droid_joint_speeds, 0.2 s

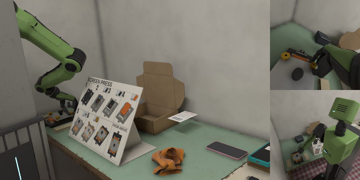R joints -35 40 107 -94 131, 170 -470 49, 0 -9 -100, -40 -91 8, 19, tips 10 32 123, 25 69 125, 5 62 125, -10 43 56. Torso joints 809. Base. Camera -1096 345 528, 66 -70 -26, -74 -66 -10

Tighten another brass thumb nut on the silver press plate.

[-0.01, 0.00, 0.00, 0.00, 0.01, 0.77, -0.001, -0.006, -0.001, 0.000, 0.000, 0.000, 0.000, 0.006, 0.000, 0.000, 0.000, 0.000, 0.000, 0.000, 0.000, 0.00]
